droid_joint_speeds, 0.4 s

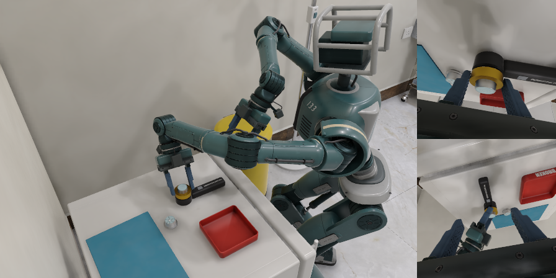R joints 130 -7 -92 96 -84 65 -111, 348 199 169, 45 37 -81, -64 77 0, 80. L joints 111 29 -121 70 -80 111 -25, 505 321 49, -32 48 -82, -83 -55 0, 53. Torso joints 253. Base. Camera 242 1095 892, 17 -76 -62, -98 -19 -3

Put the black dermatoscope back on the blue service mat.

[0.00, 0.00, 0.00, 0.00, 0.00, 0.00, 0.00, 0.28, 0.12, 0.00, 0.00, -0.01, 0.02, 0.08, -0.11, 0.62, -0.001, 0.000, 0.000, 0.000]
